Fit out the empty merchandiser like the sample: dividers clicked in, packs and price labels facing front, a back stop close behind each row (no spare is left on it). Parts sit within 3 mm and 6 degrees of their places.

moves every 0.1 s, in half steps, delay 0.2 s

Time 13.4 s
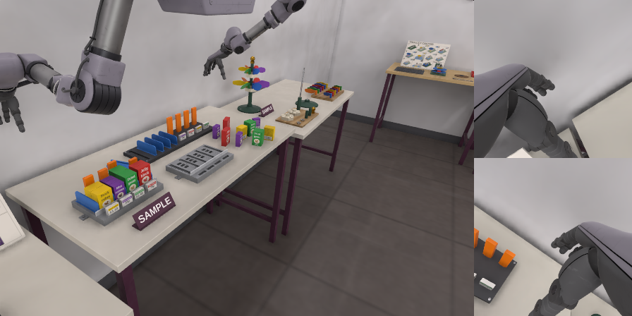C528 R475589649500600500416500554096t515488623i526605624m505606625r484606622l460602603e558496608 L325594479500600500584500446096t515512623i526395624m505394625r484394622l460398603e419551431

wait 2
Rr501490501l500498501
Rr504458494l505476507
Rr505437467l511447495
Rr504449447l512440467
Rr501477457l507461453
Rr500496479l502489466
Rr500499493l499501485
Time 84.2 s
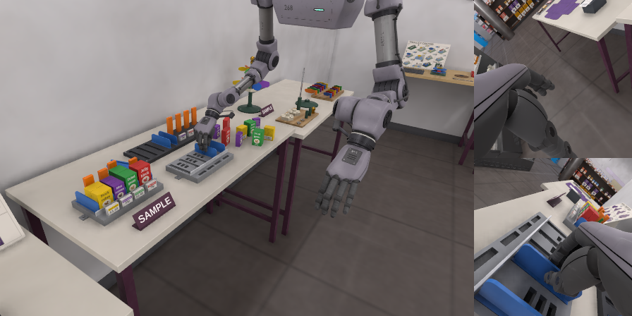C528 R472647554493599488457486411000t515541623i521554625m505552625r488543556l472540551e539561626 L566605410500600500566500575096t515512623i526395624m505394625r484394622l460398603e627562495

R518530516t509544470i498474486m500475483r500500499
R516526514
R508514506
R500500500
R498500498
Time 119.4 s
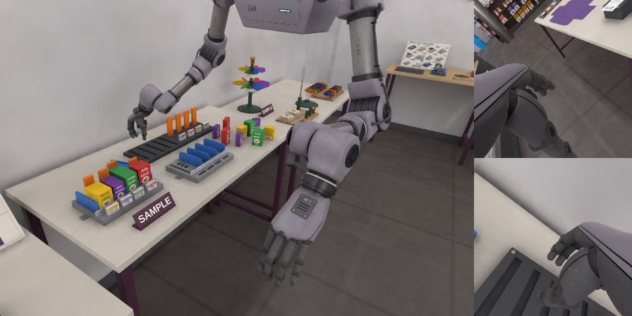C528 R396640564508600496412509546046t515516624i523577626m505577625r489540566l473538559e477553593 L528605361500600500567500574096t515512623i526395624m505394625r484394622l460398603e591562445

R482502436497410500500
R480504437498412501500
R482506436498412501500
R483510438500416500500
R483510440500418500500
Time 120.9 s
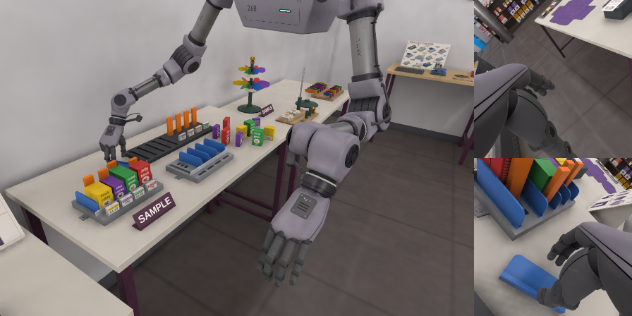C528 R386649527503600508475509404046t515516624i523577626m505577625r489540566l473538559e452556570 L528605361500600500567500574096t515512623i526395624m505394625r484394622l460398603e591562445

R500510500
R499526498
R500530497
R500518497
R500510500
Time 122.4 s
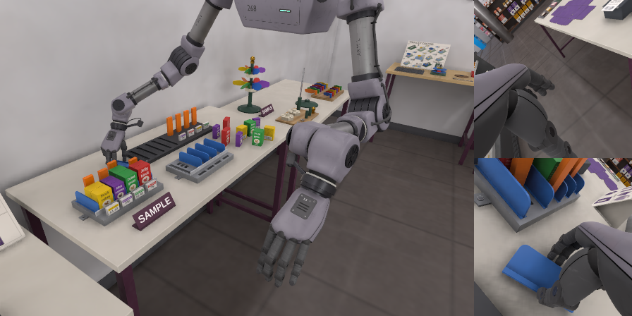C528 R386655528502600509474509404046t516517624i523577626m505577625r489540566l473538559e451556566 L528605361500600500567500574096t515512623i526395624m505394625r484394622l460398603e591562445

Ri499487501m500487501
R503504500i499488501
Rt499503500i499487500m500487500
Ri499491499m500492499
hold
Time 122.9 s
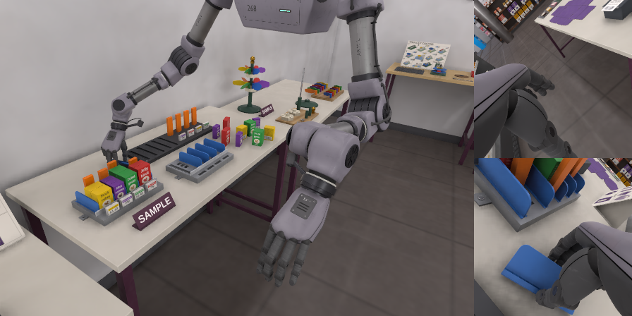C528 R386655529502600509474509404038t515514625i522567627m505566626r489540566l473538559e451556566 L528605361500600500567500574096t515512623i526395624m505394625r484394622l460398603e591562445

hold
hold
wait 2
R502496506
R504488512497500500500
R506486518496500501500
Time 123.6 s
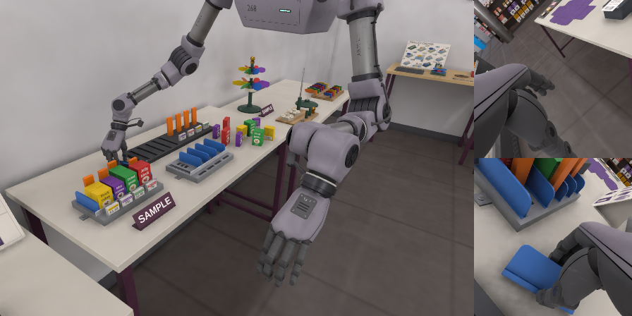C528 R386655529502600509474509404031t515514625i522559626m505560625r489540566l473538559e451556566 L528605361500600500567500574096t515512623i526395624m505394625r484394622l460398603e591562445

R506486521494500502500
R507488522492500503500
R506490525492500503500
R508494524493500500500
R507494522493500500500
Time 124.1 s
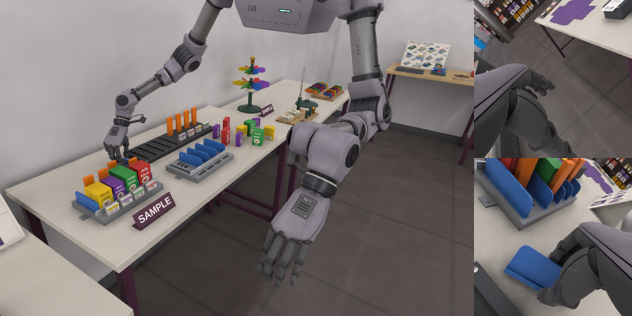C528 R387652532501600506474506404028t514517625i522559626m505560625r489540566l473538559e453554574 L528605361500600500567500574096t515512623i526395624m505394625r484394622l460398603e591562445

R502496513
hold
hold
hold
hold
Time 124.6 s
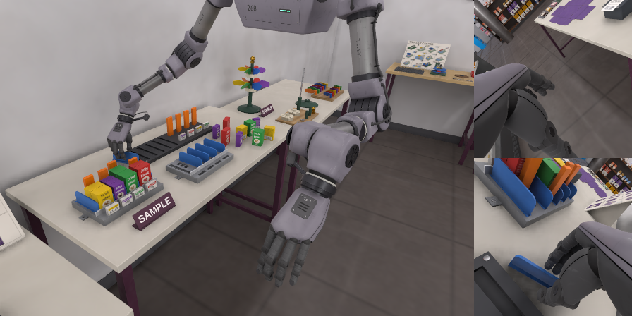C528 R388650537500600500474500403028t514517625i522559626m505560625r489540566l473538559e453552580 L528605361500600500567500574096t515512623i526395624m505394625r484394622l460398603e591562445

hold
hold
hold
Rt501506500i500495500m500497500
Rt501508500i499494500m500495500
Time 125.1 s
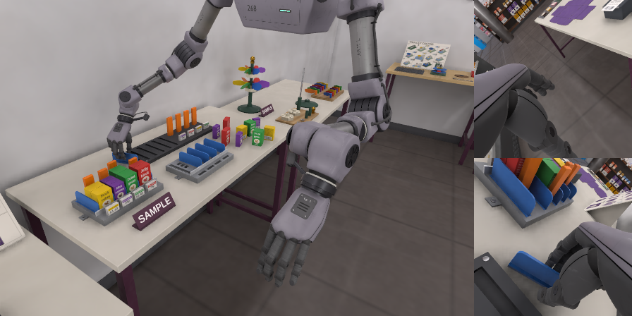C528 R388650537500600500474500403028t514517625i522559626m505560625r489540566l473538559e453552580 L528605361500600500567500574096t515512623i526395624m505394625r484394622l460398603e591562445

Rt501508500i499493500m500495500
Rt500508499i500495499m500495500
Rt500508499m500495500
Rt500507500
Rt500505500
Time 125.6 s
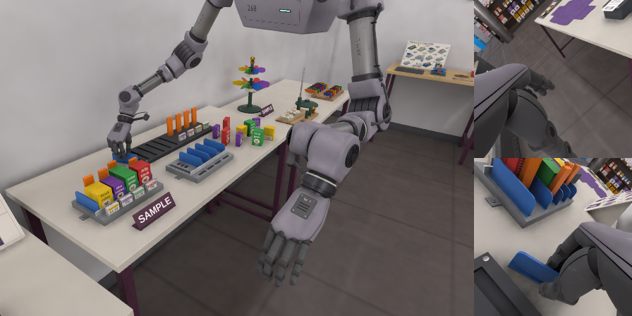C528 R388650537500600500474500403015t515524625i521553626m505555625r489540566l473538559e453552580 L528605361500600500567500574096t515512623i526395624m505394625r484394622l460398603e591562445

Rt500505500
Rt500506500
Rt500506500
Rt501509497i500496498m500495497r500500499
Rt502518493i499490496m500490495r500500497l500500497
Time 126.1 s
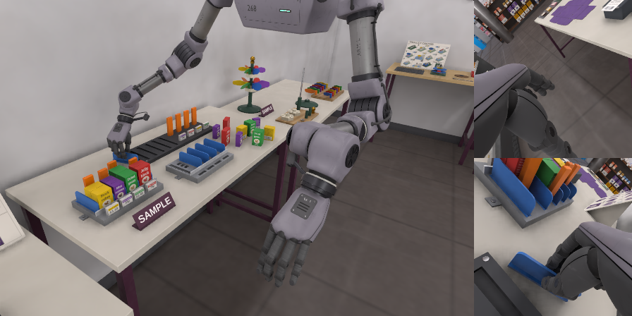C528 R388650537500600500474500403002t515534625i521551625m505551626r489540566l473538559e453552579 L528605361500600500567500574096t515512623i526395624m505394625r484394622l460398603e591562445

Rt503526488i499485493m500485491
Rm500487492r500500497
Ri499484493m500487492r500500497l500500498
Rt503525489m500487493l500500498
R500490500r500500497l500500498
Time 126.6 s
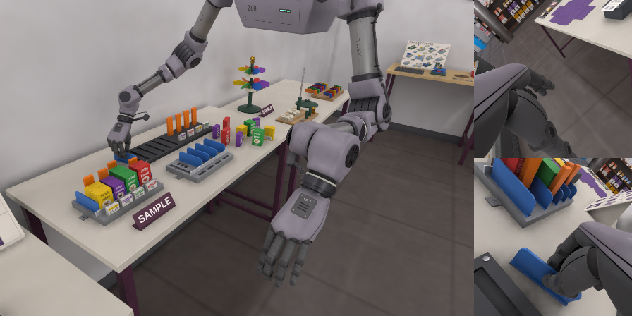C528 R388650537500600500474500403000t515537624i521551625m505549625r489540563l473538557e453552579 L528605361500600500567500574096t515512623i526395624m505394625r484394622l460398603e591562445

R500468500
R515452496500502500500r500501497l500501498
R548448487504506499500
R584454475506512498500
R605464466506514498500r500501498l500501498
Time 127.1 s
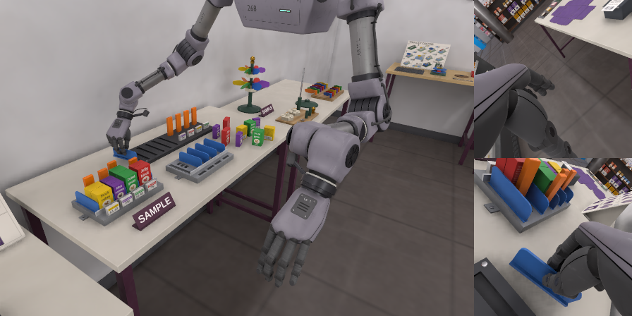C528 R389644537500600501474500404000t515536624i521550625m505549625r489540559l473538554e455550586 L528605361500600500567500574096t515512623i526395624m505394625r484394622l460398603e591562445

R611474464506516498500
R609482466507516500500
R611486464508516497500
R611492464508516497500
R606496465508518497500
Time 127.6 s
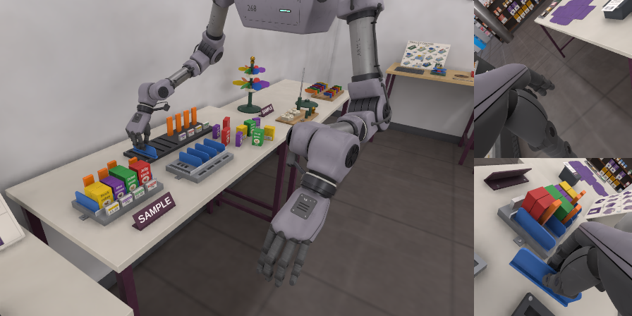C528 R412636530501600506463506407000t515536624i521550625m505549625r488542556l472539551e477551596 L528605361500600500567500574096t515512623i526395624m505394625r484394622l460398603e591562445

R608502467508516497500
R596510471508514497500
R573518478506510498500
R540520487503506498500
R516512495502502499500
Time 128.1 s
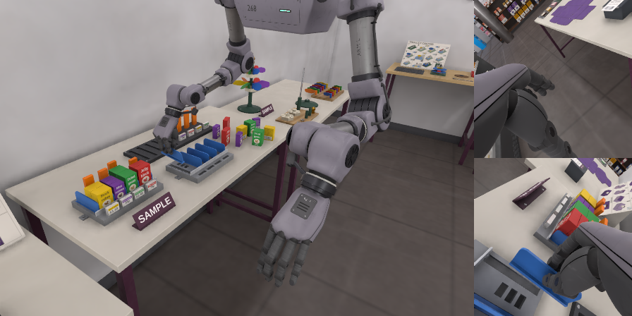C528 R443635520506599513449514415000t515536624i521550625m505549625r488542556l472540551e510557584 L528605361500600500567500574096t515512623i526395624m505394625r484394622l460398603e591562445

hold
hold
R500512500497494500500
R500524497497488500500
R502530496497486500500
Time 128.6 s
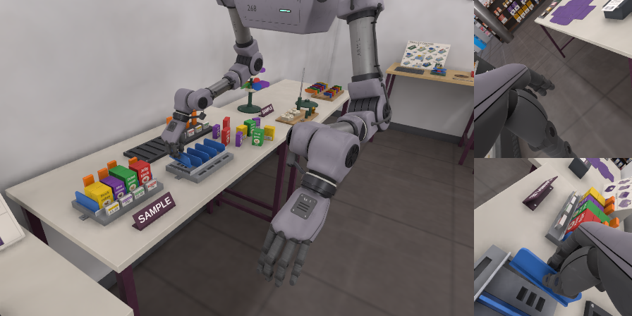C528 R449637518507599515447516417000t515537624i521550625m505549625r488542556l472540551e516558579 L528605361500600500567500574096t515512623i526395624m505394625r484394622l460398603e591562445

R501526494496486501500
R500518497
R502512499
R505506496
R506504495
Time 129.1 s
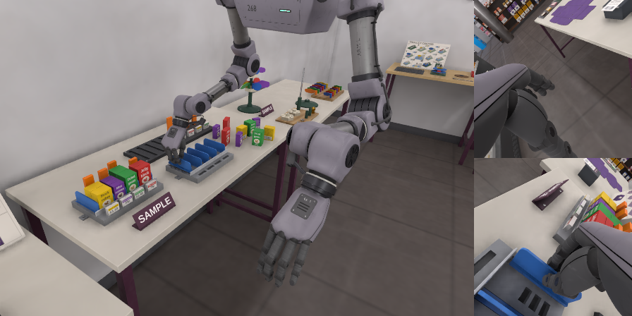C528 R449644518505599512456513411000t515537624i521550625m505549625r488542556l472540551e513559579 L528605361500600500567500574096t515512623i526395624m505394625r484394622l460398603e591562445

R503502498498500497500
R499502498496500495500
R499502498
R498502497496500501500
R502502503486500508500
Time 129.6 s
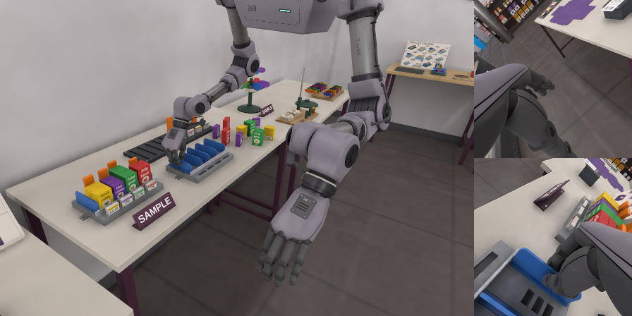C528 R449645517507599511456513411000t515536624i521550625m505549625r488542556l472540551e512559579 L528605361500600500567500574096t515512623i526395624m505394625r484394622l460398603e591562445

R507504510478500514500
R508504514478500514500
R504504509484502509500
R502504506491502504500
Rt502526488i499484492m500489493r500501500l500501500
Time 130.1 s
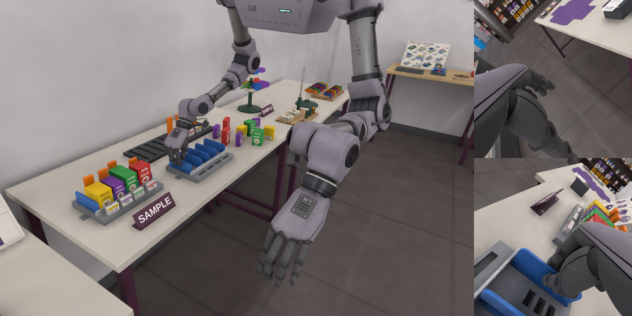C528 R450646518501600500455501410000t515536624i521550625m505549625r488542556l472540551e514556584 L528605361500600500567500574096t515512623i526395624m505394625r484394622l460398603e591562445

hold
hold
Rt504531485i498481490m500486491
R502502503t507544473i498474485m500479486
R505506506498500501500t507546471i498473484m500478485
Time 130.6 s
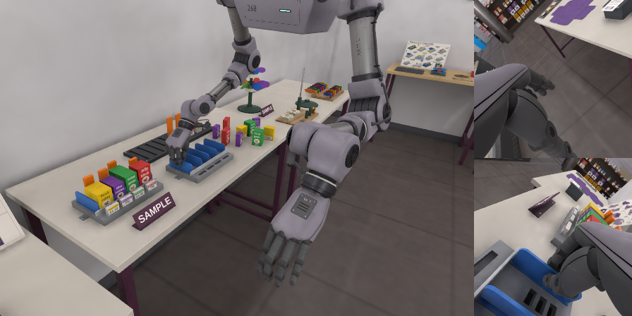C528 R450646518498600494455494411000t515537624i521550625m505549625r488543556l472540551e514555585 L528605361500600500567500574096t515512623i526395624m505394625r484394622l460398603e591562445

R509512508t507546470i498471483m500477484
R511518512
R515524514
R515524514t508546469i498472484m500475482
R515522514
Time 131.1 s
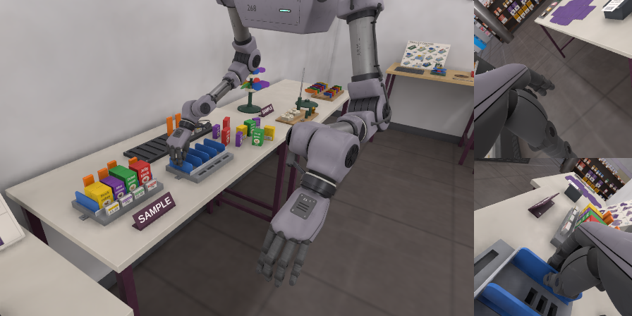C528 R450647519496600493455492411000t514538623i521550625m505549625r488543556l472540551e514555586 L528605361500600500567500574096t515512623i526395624m505394625r484394622l460398603e591562445

R508510507
R501500502
R500500500
R501500502
R501500502502500499500
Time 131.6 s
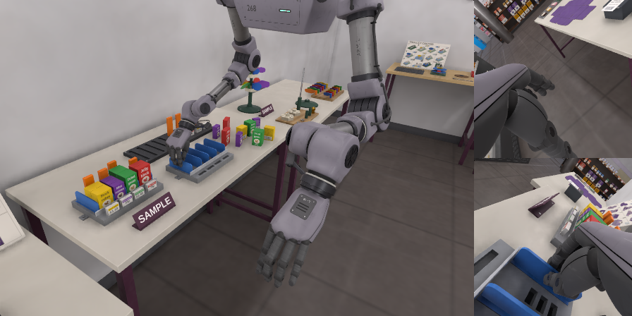C528 R450646518497600493455492411000t514538623i521551625m505549625r488543556l472540551e514555586 L528605361500600500567500574096t515512623i526395624m505394625r484394622l460398603e591562445

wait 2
R501496502t508544472i498474486m500477484
R501494502t506538479i498478489m500480487r500500499l500500499
Rt505531485i498482492m500483490r500501499
Rt504524490i499486494m500487493
Rt502517494i499490496m500490495
R500496500t502514495i499491496m500491495
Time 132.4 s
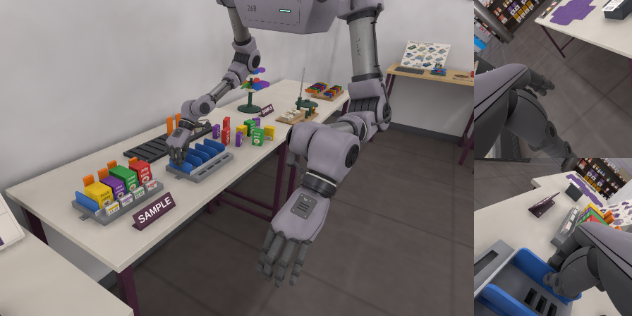C528 R450646518498600494455493411000t514538623i521551626m505549625r488543555l472540551e514555586 L528605361500600500567500574096t515512623i526395624m505394625r484394622l460398603e591562445

Rt501510497i499494498m500494497
Rt500504499i500498499m500498499
Rt500501500i500499500m500500499
Rt500500499i500501500m500501500
Rt500500499
Rt500500499i500502500m500501500
